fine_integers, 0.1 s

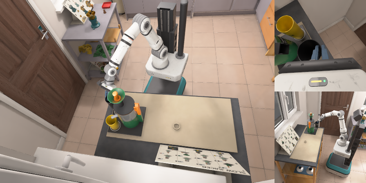R 642 -199 129, 57 -9 -82, -21 -98 -4, 9. Camera 1062 407 1153, -44 -34 -83, -39 91 -16
64249,-19887,12862,29530,-3382,9393,896

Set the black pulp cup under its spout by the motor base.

65491,-16776,12035,29415,-3744,9496,36
